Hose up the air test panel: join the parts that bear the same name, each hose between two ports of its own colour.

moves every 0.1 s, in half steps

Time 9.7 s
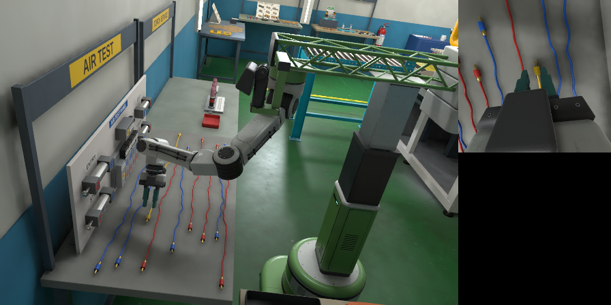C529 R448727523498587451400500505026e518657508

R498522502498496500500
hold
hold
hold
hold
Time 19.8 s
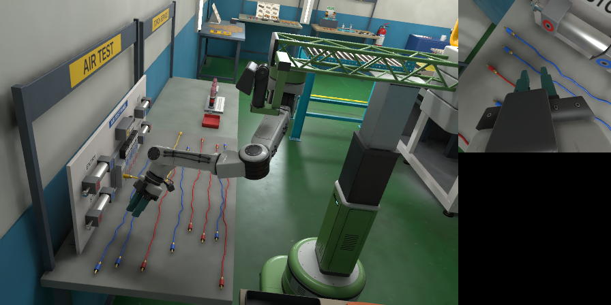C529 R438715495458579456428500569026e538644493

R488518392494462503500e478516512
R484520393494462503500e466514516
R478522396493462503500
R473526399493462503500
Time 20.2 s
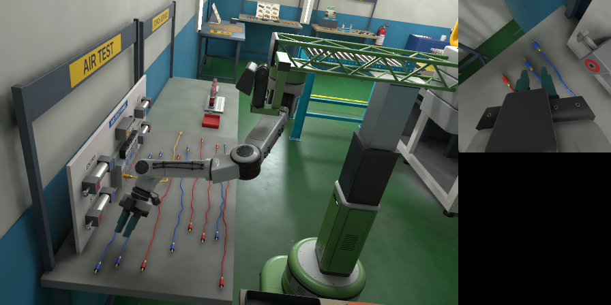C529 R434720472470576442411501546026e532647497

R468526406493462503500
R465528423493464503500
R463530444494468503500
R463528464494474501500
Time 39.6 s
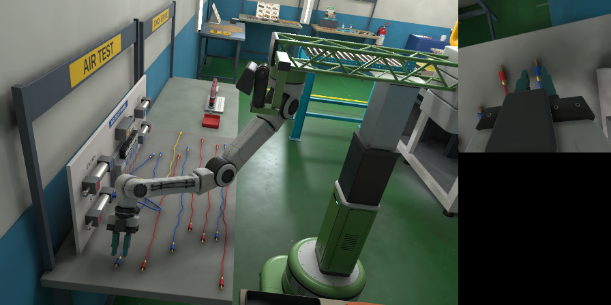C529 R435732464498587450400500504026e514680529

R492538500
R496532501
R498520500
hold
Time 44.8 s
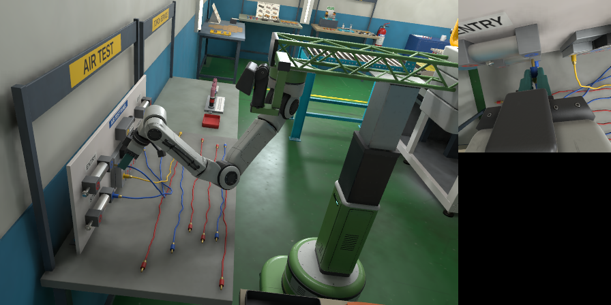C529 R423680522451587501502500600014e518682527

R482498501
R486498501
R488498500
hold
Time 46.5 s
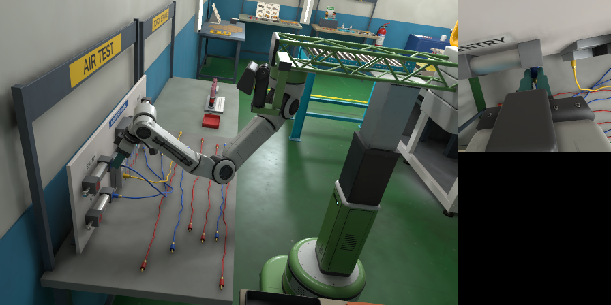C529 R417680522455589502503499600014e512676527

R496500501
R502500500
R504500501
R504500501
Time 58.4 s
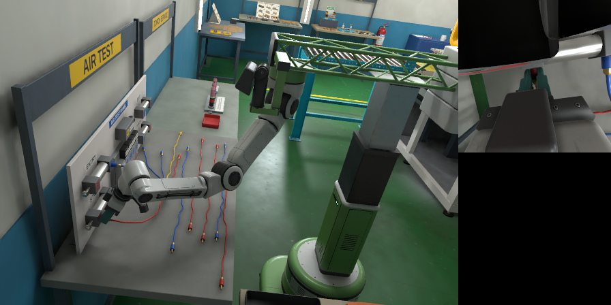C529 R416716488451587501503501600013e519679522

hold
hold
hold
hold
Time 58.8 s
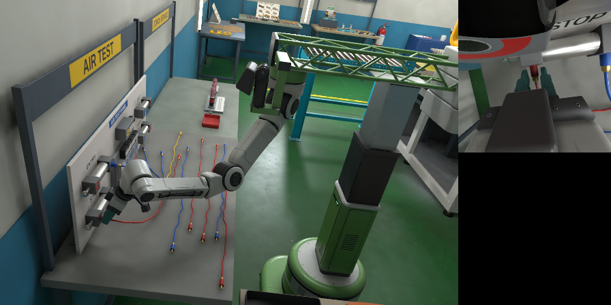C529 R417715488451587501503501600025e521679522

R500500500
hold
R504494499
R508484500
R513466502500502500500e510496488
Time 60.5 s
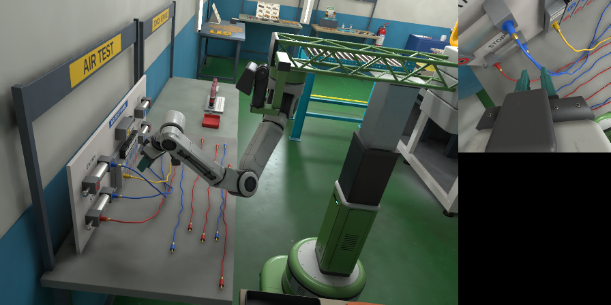C529 R445679523455587521544501590025e535680513

R566524591502524500500e562510482
R566530591502524500500e562508482
R566532591502524500500e559500481
R566532591502524500500e551506490
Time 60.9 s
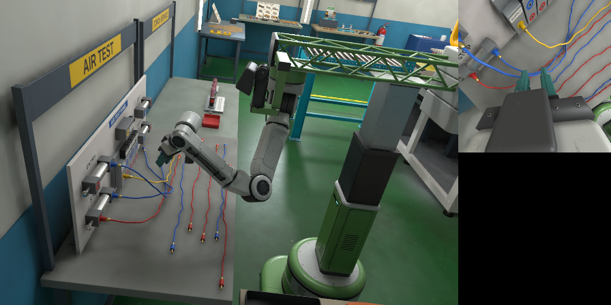C529 R458684541459587528558501581025e548682510

R568532591502524500500e541524511
R566532591502524500500e533534524
R566532591502524500500e533520514
R566532589502524498500e533518512
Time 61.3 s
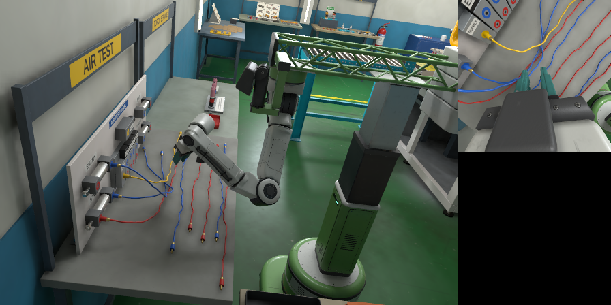C529 R472691560464587535571501570025e556687512

R568532589502524498500e527526523
R566532589500524500500e524534532
R566532589500524500500
R565532587502524500500
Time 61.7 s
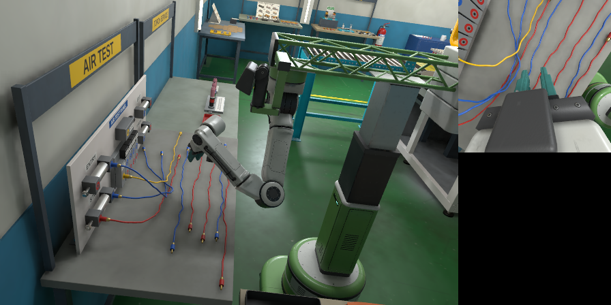C529 R486698579471587540582501557025e561693518

R567532587502524500500
R567532587500524500500
R567532587500524498500
R565530587500524498500
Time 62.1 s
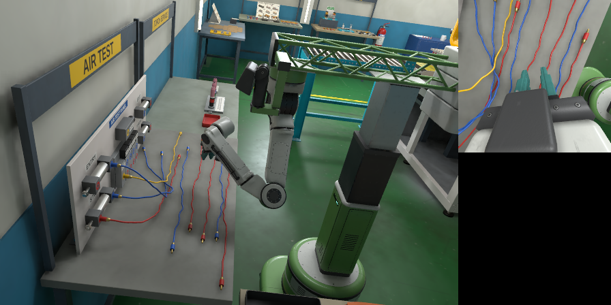C529 R500705597478587545590500543025e566698524

R565530587500522500500
R567532587502522500500
R567532585502524500500e492514520
R567534585500526500500e484516525
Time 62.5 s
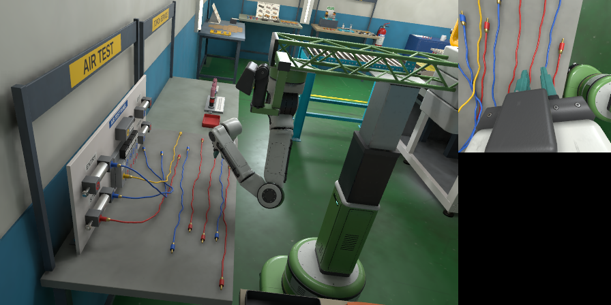C529 R514712615486587548596500527025e565700527

R565538583500528500500e479514526
R559544574500530498500e477510521
R551550564500530498500e477510519
R539548548502526500500e483506509
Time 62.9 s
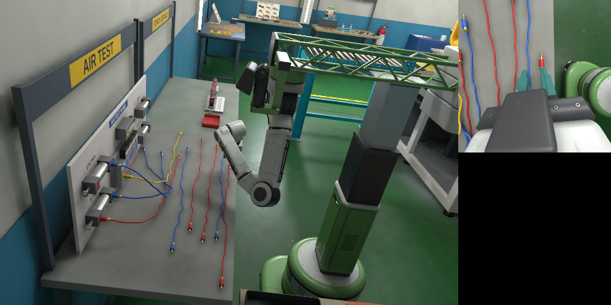C529 R525720629495587550600500509025e560703532

R526542530502520500500e490502502
R513530514
R505518507500504500500
hold
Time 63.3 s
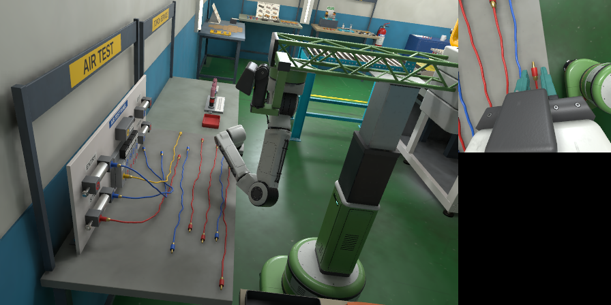C529 R530728635501586550600500497025e559703532

hold
hold
hold
R498506500
R498514500
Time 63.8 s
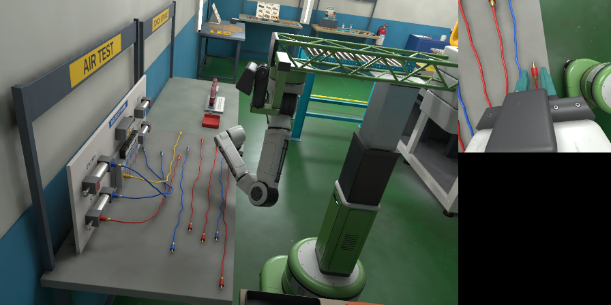C529 R530729635502586550600500497025e559703532

R496526499500502500500
R495534497
R495536497
R498532500e507498497
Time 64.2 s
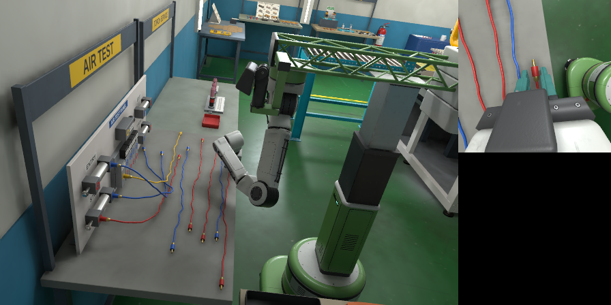C529 R529736635502586550600500496025e558702530

R500522500
R500512500
R500506500
hold
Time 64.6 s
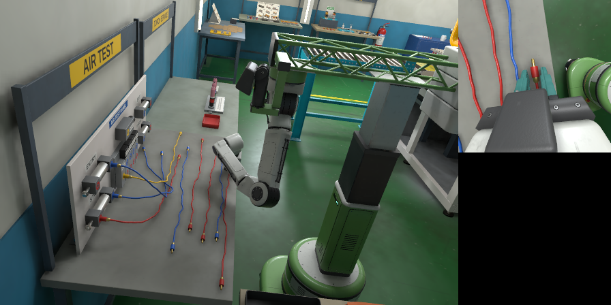C529 R529739635502586550600500496025e559701530

hold
R500498500498500500474
hold
R500498500500500500500
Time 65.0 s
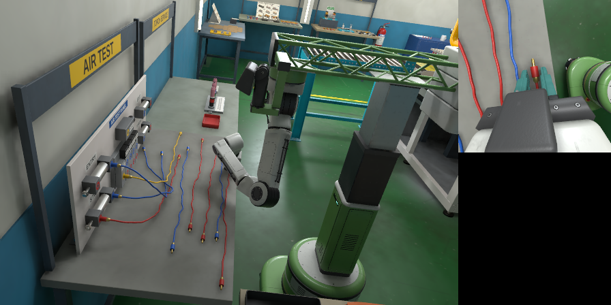C529 R529738635502587550600500496025e559702530

hold
hold
hold
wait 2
R500494500
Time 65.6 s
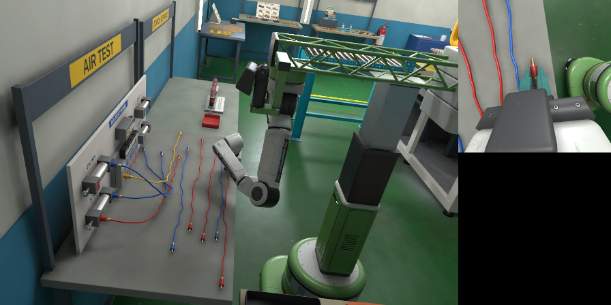C529 R529738635502587550600500496014e559702530

R496486501
R480472500500496500500
R457460498500490500500
R429458493500480500500e499520537
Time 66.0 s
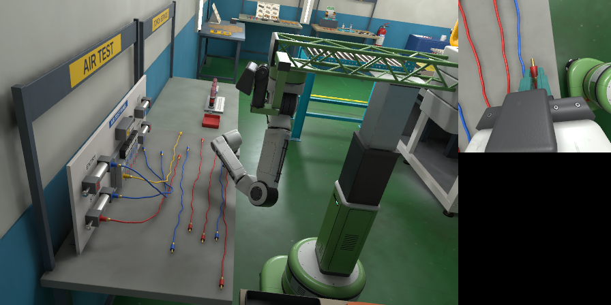C529 R525733635500587550600500500014e558703532

R408462489500472500500e501524547
R395472481500466500500e499524549
R390480476500464500500e493522550
R389486472500466500500e492522554
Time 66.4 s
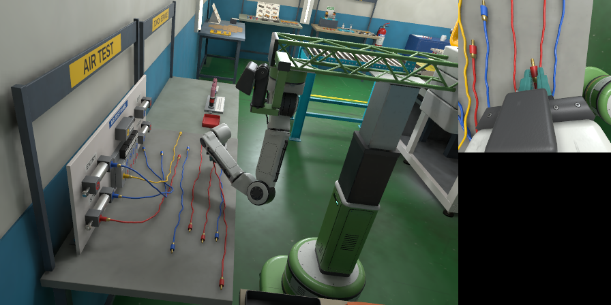C529 R504727631490587549598499522014e558708542

R389486472498468502500e488524565
R389486470498468502500e486524576
R392486469500466502500e484522587
R405488469500468500500e476514570
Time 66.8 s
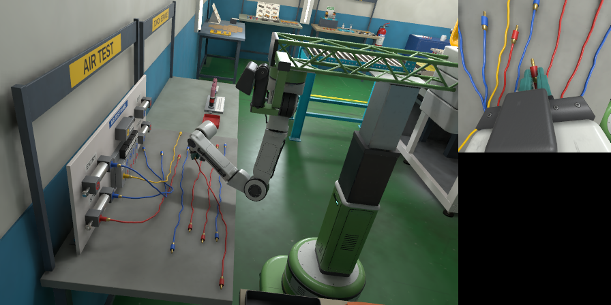C529 R481724625479586545590499544014e555713558

R417492471498470500500e459496518
R419490470498472500500e443482476
R408488466498468502500e432476462
R402486464500464502500e431472466
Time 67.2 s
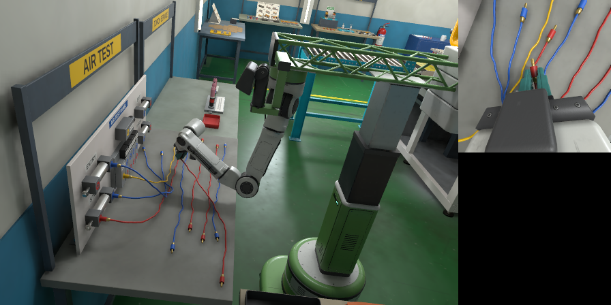C529 R463722618470587539578499562014e543710557

R401486462500460502500e436472471
R407488460500460502500e443472478
R415490459500462502500
R421492458500462502500
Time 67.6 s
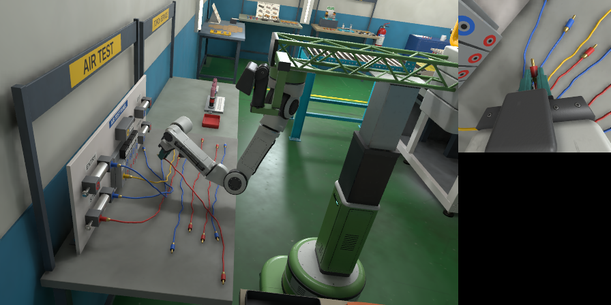C529 R443720610460587529558499581014e531704552

R427494459500462502500
R435496459498460500500
R448498461498460500500
R462500462500462500500
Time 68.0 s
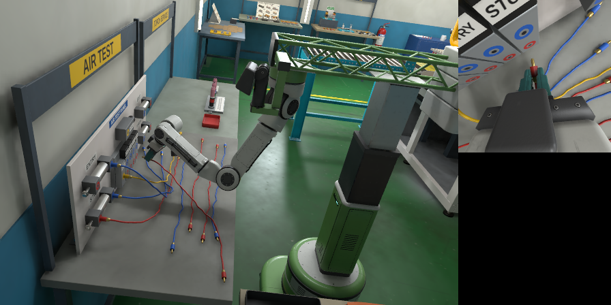C529 R430719602453587516533500594013e523700552

R482502467500462502500
R499504474500464500500
R515506483500472500500
R518506488498482500500
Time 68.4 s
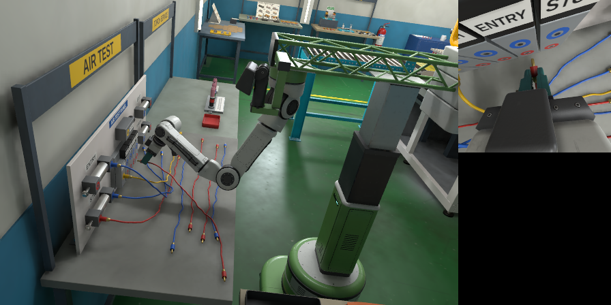C529 R428720596450587505509499600013e524701554

R507504495498490500500
R494500499
R490500500
R494500501
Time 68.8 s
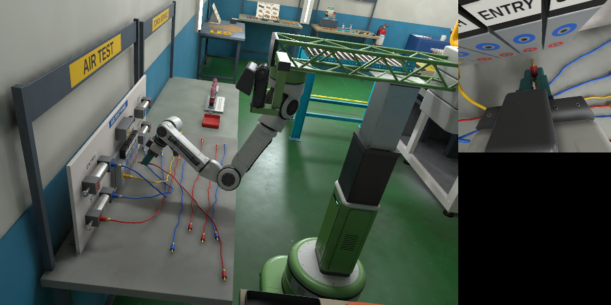C529 R428721595450587502504500600013e524702554

hold
hold
R488496500
R476494501502502498500
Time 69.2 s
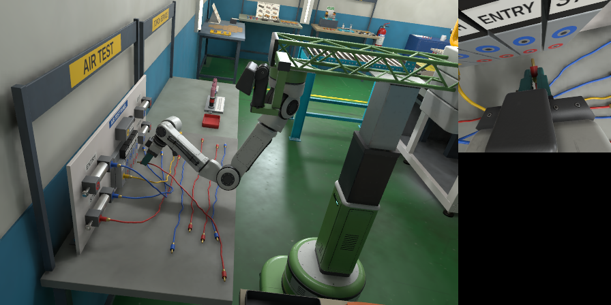C529 R427720595450587502504500600014e523701554

R474496501
R478498500500500500500
R478500502
R476498502500498502500e478484494
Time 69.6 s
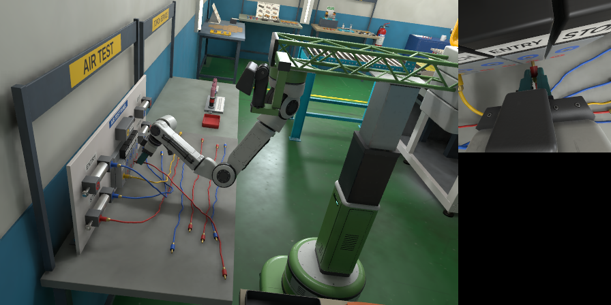C529 R423720595452587502505500600014e519698554

R468498502e477482494
R466498502
R464498501
R462498501
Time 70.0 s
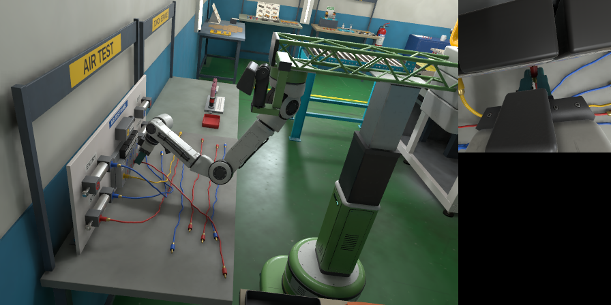C529 R421720595454589502503500600014e515695553

hold
R470498502
R480498502
R490498502
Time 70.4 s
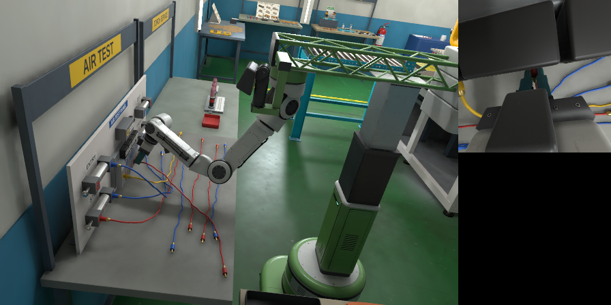C529 R420720595455589502503500600013e514695553

R496498501
R500498502
R500498502501500504500
hold
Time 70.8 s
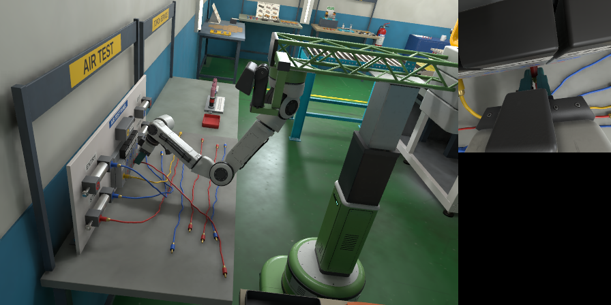C529 R420720595451587502503500600013e517697553

hold
R500498502500500502513
hold
hold
hold
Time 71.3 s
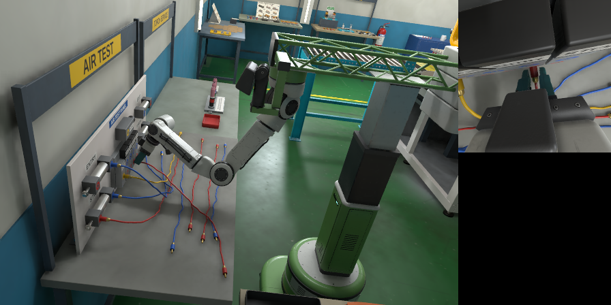C529 R420720596450587502503500600026e517697553

hold
hold
hold
R502494500
R508488499
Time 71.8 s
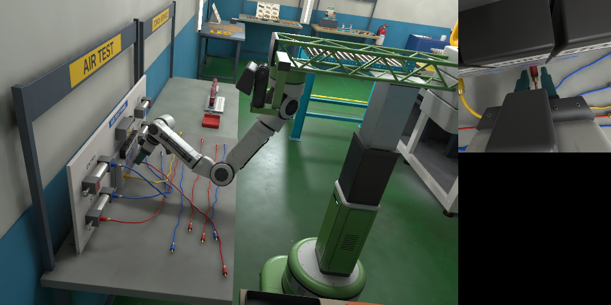C529 R421719596450587502503500600026e517697553

R516476501500504500500
R525468505500510500500
R532468516500520500500
R534474528500528500500
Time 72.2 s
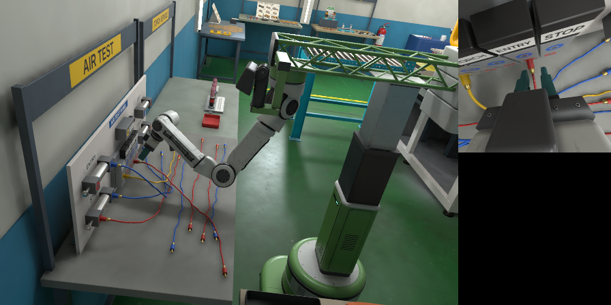C529 R426713598451587507514500599026e519697552

R534484540500534500500
R532494551500538500500
R530506560500538500500
R530512563500538500500
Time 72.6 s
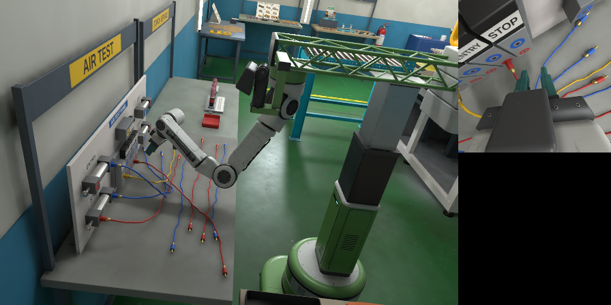C529 R433713609454587520539500592026e520698552

R528516564500538500500e499502504
R524516563500538500500
R522516563500538500500
R522514565500538500500
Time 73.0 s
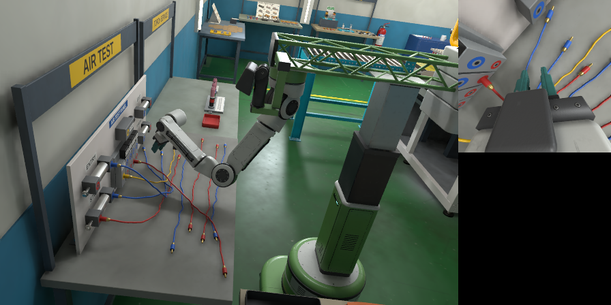C529 R438716622461587531563500578026e519699554

R518516564500538500500
R516516562500538500500
R514518563502538500500
R512518563502538502500
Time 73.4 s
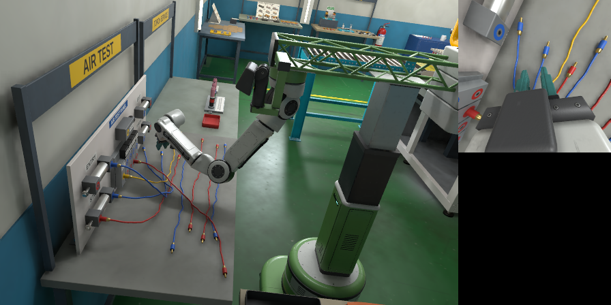C529 R441720635471587541582500557026e516697557

R507520560500538502500
R505522558500538500500
R501522549500536500500
R499524539500534500500
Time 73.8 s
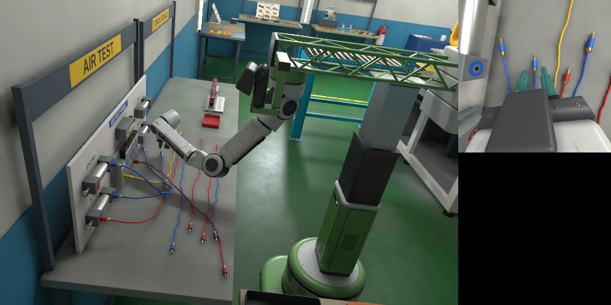C529 R442725646483587547594501533026e510694561

R493522526500526502500
R491522516502520500500
R491516508502512500500
R493510505500506500500
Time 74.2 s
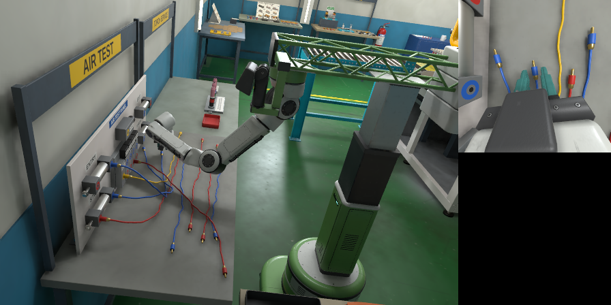C529 R440729650489586549598500521026e506691564

hold
hold
hold
R498510500500502500500
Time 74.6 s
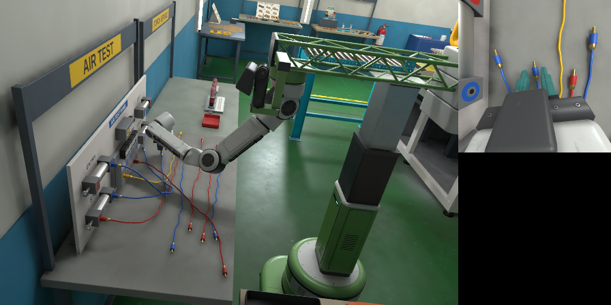C529 R440729650489586549598500520026e505691564

R496520501
R498532500500502500500
R498540500500502500500e503502504
R498534500
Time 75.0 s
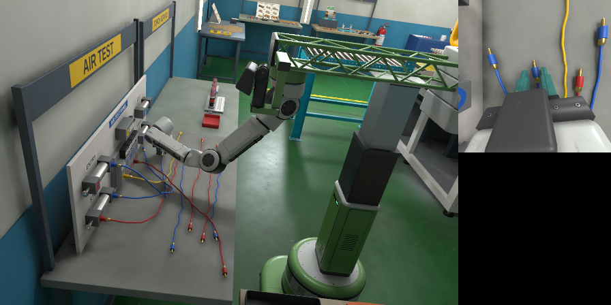C529 R439737650490587549598500519026e506692566

R500520498
hold
R500502500
hold
R500500500500500500473
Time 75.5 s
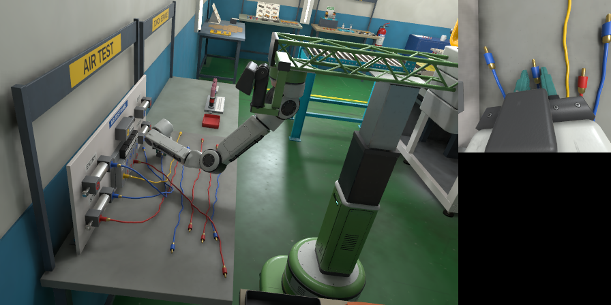C529 R439738650490587549598500519026e506692566

hold
hold
R500498500
hold
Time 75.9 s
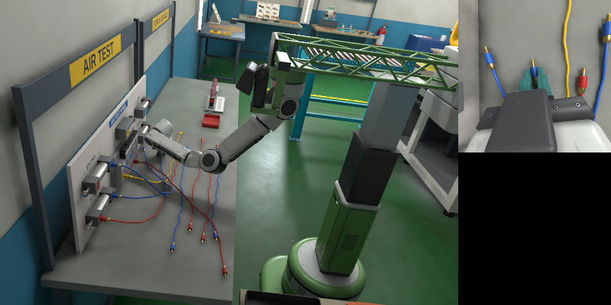C529 R439739650490586549598500519014e506692566

hold
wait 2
R500492500
R500484500500498500500
R499468494500492500500
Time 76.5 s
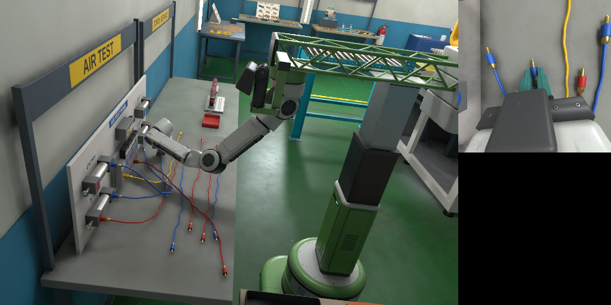C529 R439737650490586549598500519014e506692565

R497454486500484500500
R495450474500472500500
R493454463500464500500
R493458450500462500500
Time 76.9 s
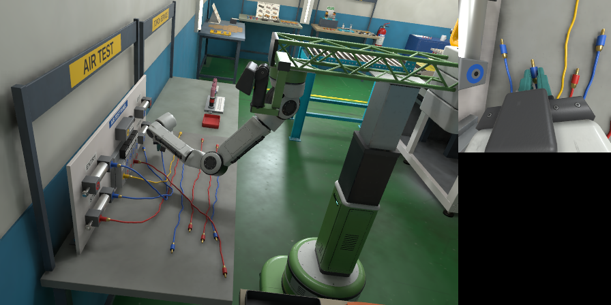C529 R438728645481586547593500537014e508693562

R491462443500460498500
R490464437500460498500
R490466435500460500500
R491468432500460500500e520508474
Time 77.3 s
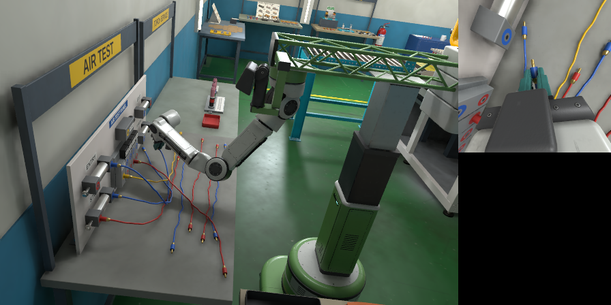C529 R436720632469586540579500562014e513695557

R492470434500460500500
R492472434498460500500
R494474434498462498500
R493476432500462498500
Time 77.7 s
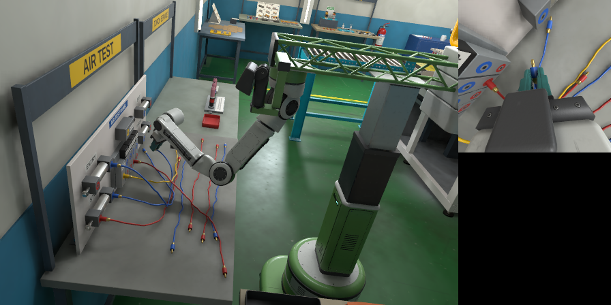C529 R434714618459587529558500582014e517697553

R491478432500460500500
R494480434500460500500
R494480434500460500500
R495484440500460500500
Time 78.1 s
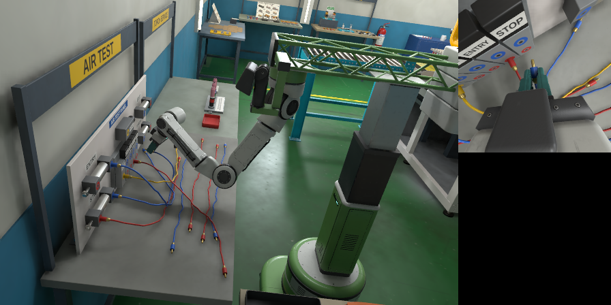C529 R433710604453586517532499595014e520698551

R494486448498460500500
R493488461498466500500
R491488473500472498500e487488496
R485492486500482498500e483486495
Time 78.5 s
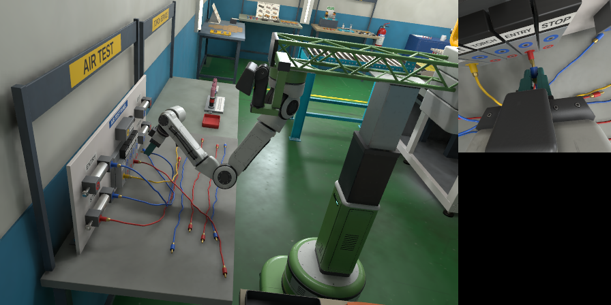C529 R431707595450587504507500600014e520697550

R483496495
R486500501
R492498501
hold
